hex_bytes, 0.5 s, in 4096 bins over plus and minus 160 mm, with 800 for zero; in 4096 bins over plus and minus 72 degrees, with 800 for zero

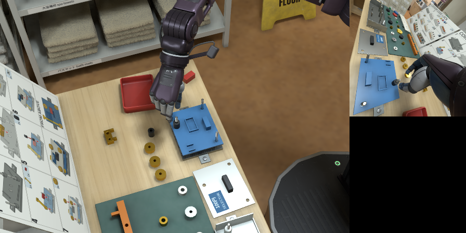R -32 986 724, 3 100 -3, -39 -2 -92, 17, tips 13 19 105, 12 60 106, 6 36 62, -9 34 55, -18 33 50. Base. Camera 1923, -2 81 58, 100 3 0

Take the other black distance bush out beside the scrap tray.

8087ECA0880C7D07E1CC3800800800800800800800800800800800800800800800800800800
